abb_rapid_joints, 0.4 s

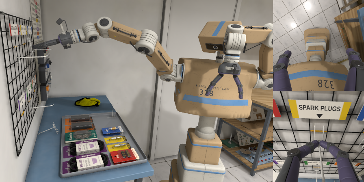R joints 130 22 79 64 39 -7 -38, 361 -876 499, 41 -86 -30, -90 -43 0, 0, tips 0 -7 146, 0 9 147. L joints 154 -18 -107 76 -64 66 -79, 281 -43 339, 0 0 -100, 0 -100 0, 126, tips 0 75 146, 0 -74 147. Torso joints 486. Base. Camera 1131 -385 566, -96 -7 -28, -9 99 7
T_ROB_R: MoveAbsJ [130.0,21.8,78.5,64.1,39.2,-6.9,-38.2], vmax, fine, tool0;
T_ROB_R: g_MoveTo 0.0;
T_ROB_R: Set_thumb [0.0,-6.7,146.1];
T_ROB_R: Set_index [0.0,9.4,146.8];
T_ROB_L: MoveAbsJ [153.8,-17.9,-107.1,75.8,-63.8,66.1,-79.3], vmax, fine, tool0;
T_ROB_L: g_MoveTo 126.1;
T_ROB_L: Set_thumb [0.0,74.6,146.0];
T_ROB_L: Set_index [0.0,-74.1,146.5];
Set_torso [485.8];
Set_base [0.0,0.0,0.0];

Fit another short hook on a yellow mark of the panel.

T_ROB_R: MoveAbsJ [129.8,22.2,78.7,63.7,38.7,-7.2,-38.0], vmax, fine, tool0;
T_ROB_R: g_MoveTo 0.6;
T_ROB_R: Set_thumb [0.0,-3.7,145.1];
T_ROB_R: Set_index [0.0,2.4,143.8];
T_ROB_L: MoveAbsJ [153.8,-17.9,-107.2,75.7,-63.8,66.2,-79.4], vmax, fine, tool0;
